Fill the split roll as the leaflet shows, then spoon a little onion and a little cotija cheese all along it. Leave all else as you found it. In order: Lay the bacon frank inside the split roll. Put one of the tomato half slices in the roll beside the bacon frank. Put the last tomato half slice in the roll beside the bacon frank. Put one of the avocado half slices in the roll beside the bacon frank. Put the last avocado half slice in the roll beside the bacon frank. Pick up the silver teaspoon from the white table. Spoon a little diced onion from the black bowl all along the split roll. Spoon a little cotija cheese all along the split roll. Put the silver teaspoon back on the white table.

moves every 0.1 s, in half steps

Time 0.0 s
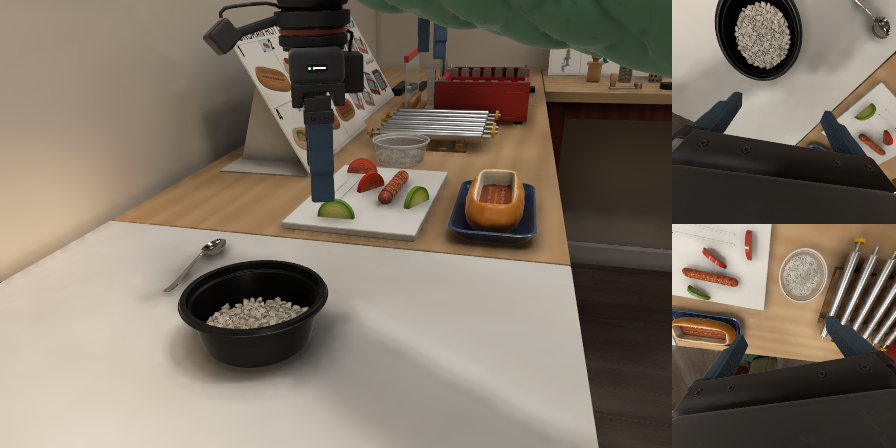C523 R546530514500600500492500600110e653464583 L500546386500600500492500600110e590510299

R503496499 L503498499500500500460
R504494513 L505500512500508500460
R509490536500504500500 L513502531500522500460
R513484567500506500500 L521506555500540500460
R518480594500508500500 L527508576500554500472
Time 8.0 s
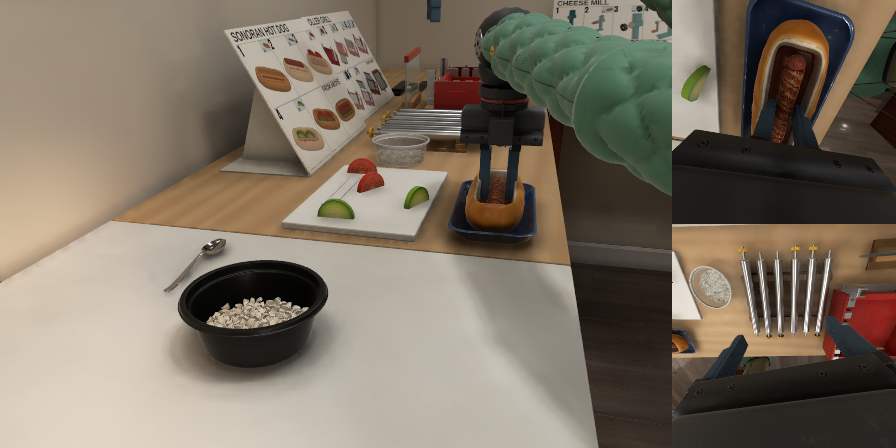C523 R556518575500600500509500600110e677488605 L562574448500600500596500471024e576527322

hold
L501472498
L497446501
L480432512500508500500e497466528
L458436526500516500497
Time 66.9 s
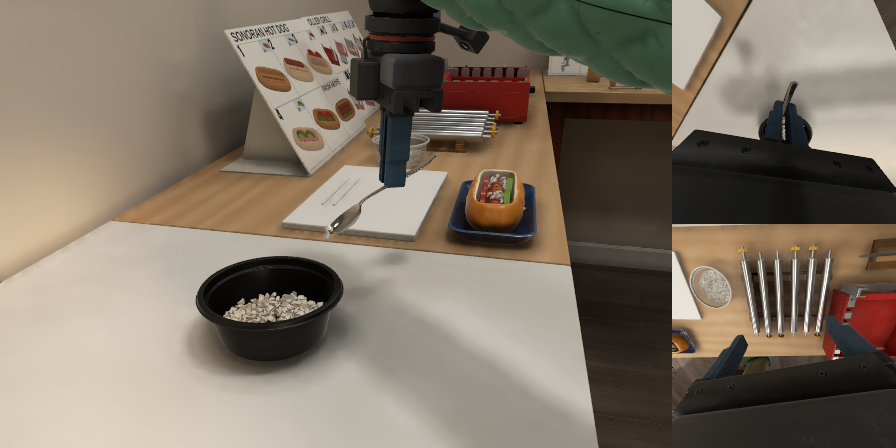C523 R556518575500600500509500600110e677488605 L516548386493600500522502403006e595519287

L455506430493512514500e513512479
L475512461e505514489
L492518485e495518502
L500514496e493512505
hold
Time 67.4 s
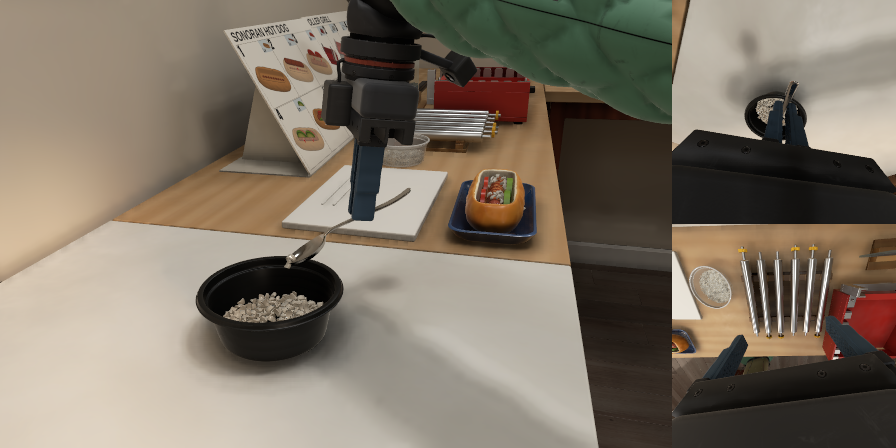C523 R556518575500600500509500600110e677488605 L509552376487599497517500401006e597522283

hold
L503496499
hold
hold
L502498501
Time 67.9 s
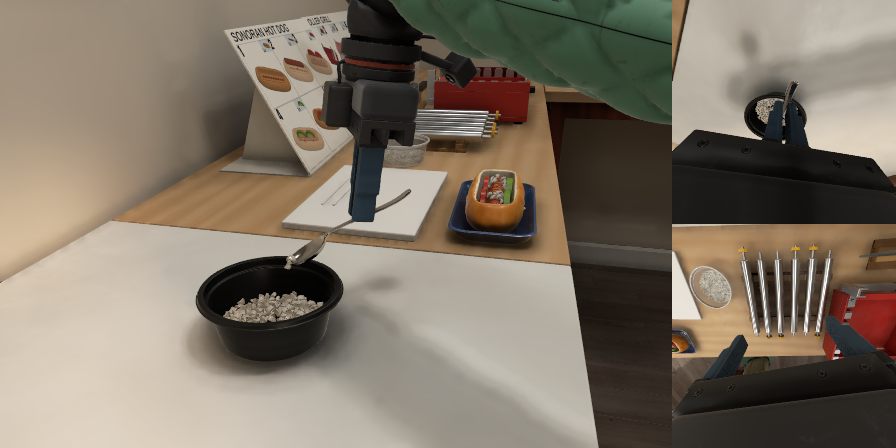C523 R556518575500600500509500600110e677488605 L510552376487599497517500401006e597522283

hold
hold
L503496499
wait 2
L501500498504500488500
L497504496506500474500
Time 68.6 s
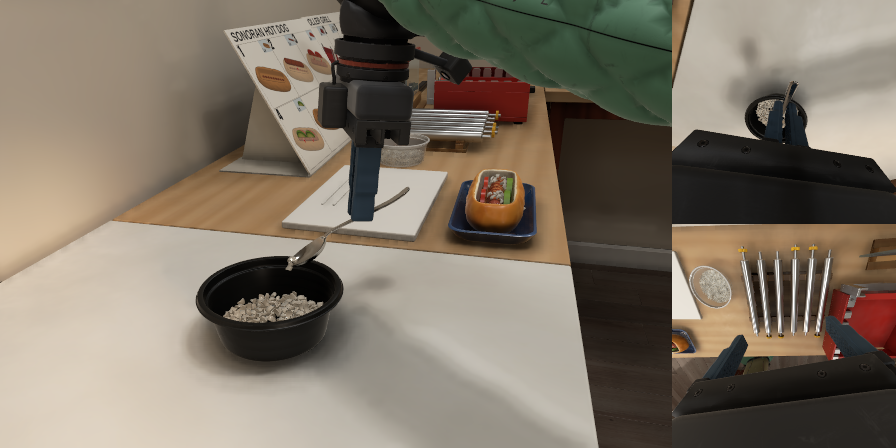C523 R556518575500600500509500600110e677488605 L509553377493600499517500401006e597522284

L495510497507500463500
L492512498507502459500e464496554
L490512497507500459500e470474555
L493510496507500463500e473472554
L493518496504500475500e476494544
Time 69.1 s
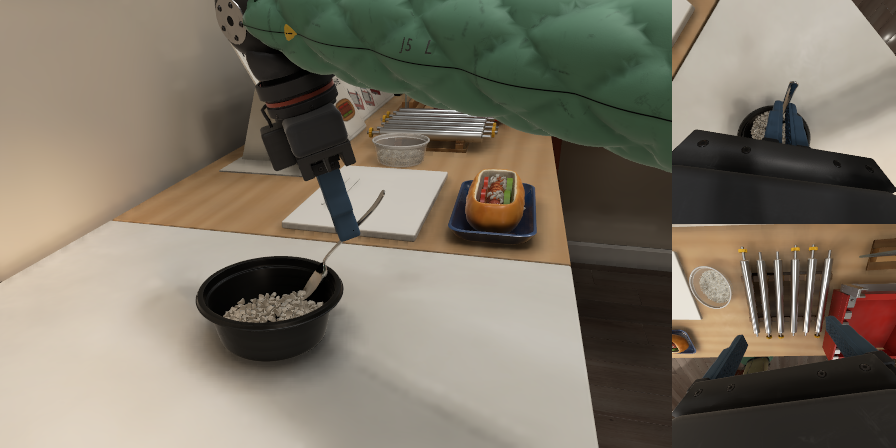C523 R556518575500600500509500600110e677488605 L506557376530595505517500401006e590519294

L491524496501500489500e478514531
L489530495501500498500e484522519
L489528495498500508500e490516511
L491522496497500519500e499510497
L490514497497500528500e506504487
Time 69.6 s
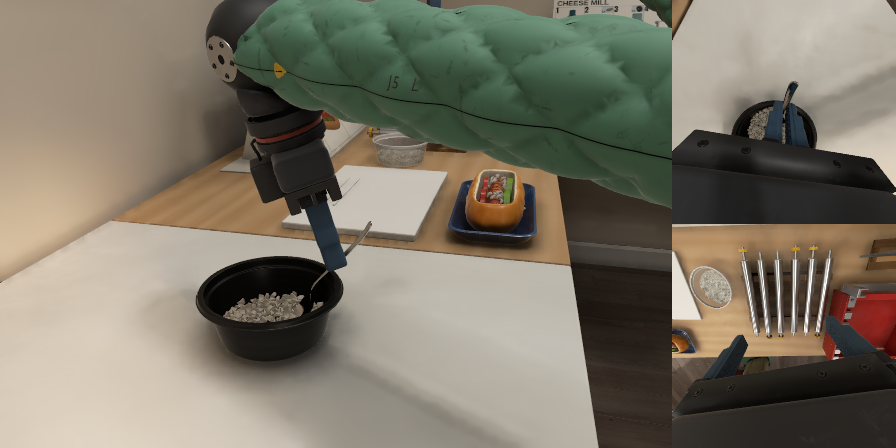C523 R556518575500600500509500600110e677488605 L503565375523597504517500401006e589521295

L488512496495500531500e506502487
L487512496495500529500e504500493
L485510495496500525500
L485510495496500521500
L487508496497500519500
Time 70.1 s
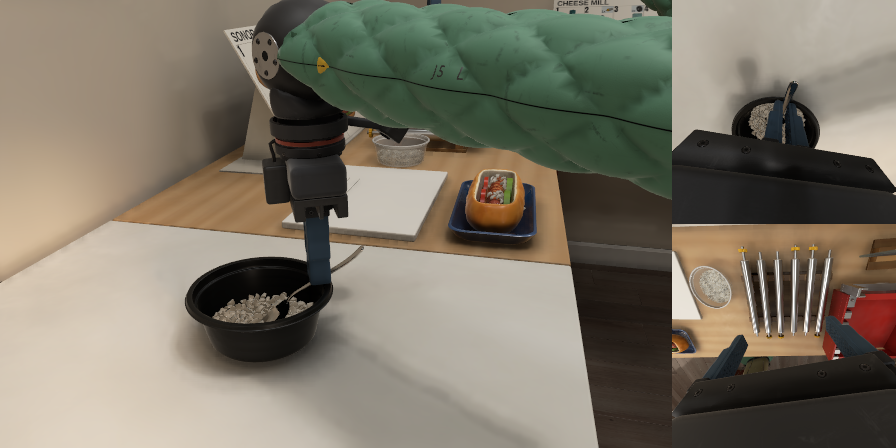C523 R556518575500600500509500600110e677488605 L498568375500600500517500401006e593520290

L487506496499500515500e496522500
L487506496498500513500e490524506
L487508496498500513500e492514507
L490504497497500514500
L493502496497500519500
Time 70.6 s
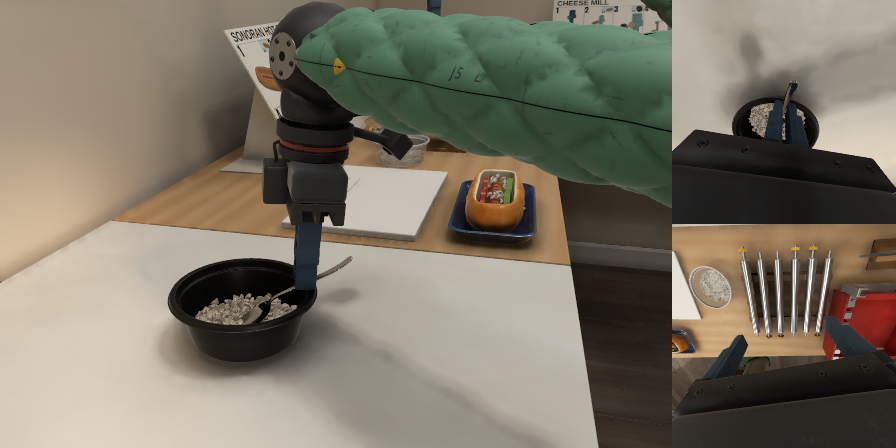C523 R556518575500600500509500600110e677488605 L495569374488599498517500401006e594522288

L498498499495500527500
L504494497495500531500
L505492498494500535500
L505488498494500539500
L505486498493500541500e517496479
